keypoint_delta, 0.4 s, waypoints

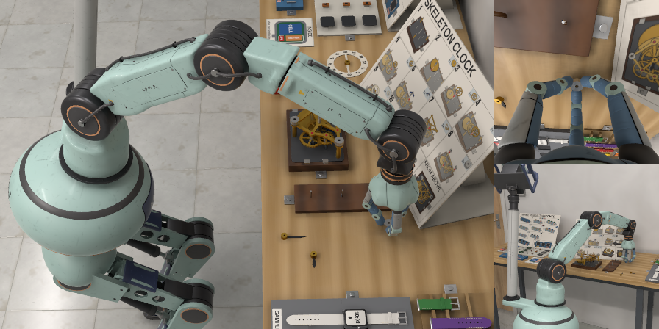R 236 1291 982, 0 100 0, 91 0 -41, 14, tips 0 -15 146, 13 8 147, -13 7 146. Base. Camera 1315, -3 75 66, 100 4 0

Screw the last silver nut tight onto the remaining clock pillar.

R496416512512501481489501519t500507496i489494495m509495495 B500500500
